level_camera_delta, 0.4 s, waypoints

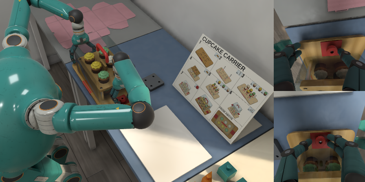R -74 995 895, -1 100 1, -86 0 -51, 40, tips 0 -28 146, 12 28 147, -12 29 147. L -296 998 1196, 5 98 -17, 93 1 36, 99, tips 0 59 145, 12 -58 146, -12 -58 147. Base. Camera 1044, -1 73 69, 100 1 0

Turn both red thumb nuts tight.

R493501494505495502559t500470500i500530500m500529500 L497503499500500500501t500500500i500500500m500500500 B500500500
